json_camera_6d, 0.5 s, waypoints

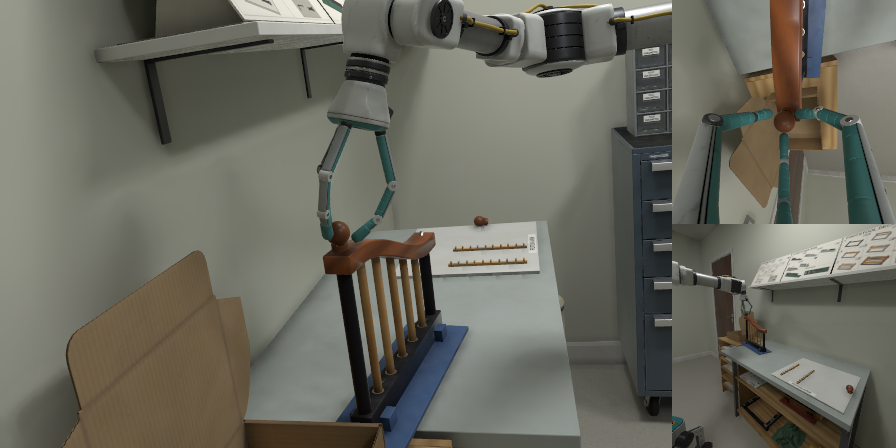R 3 9 866, -18 98 13, 52 21 -83, 39, tips 0 -26 199, 22 13 199, -23 13 199. Base. Camera 560, -14 -96 -25
{"arm": {"position": [0.003, 0.009, 0.866], "rotation": [0.833, 0.082, 0.547, 0.523, 0.207, -0.827], "gripper": 0.039, "thumb": [0.000, -0.026, 0.199], "index": [0.022, 0.013, 0.199], "middle": [-0.023, 0.013, 0.199]}, "base": [0.000, 0.000, 0.000]}

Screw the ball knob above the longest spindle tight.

{"arm": {"position": [0.002, 0.010, 0.865], "rotation": [-0.257, -0.176, 0.950, 0.950, 0.132, 0.282], "gripper": 0.025, "thumb": [0.000, -0.018, 0.199], "index": [0.015, 0.009, 0.199], "middle": [-0.017, 0.009, 0.199]}, "base": [0.000, 0.000, 0.000]}
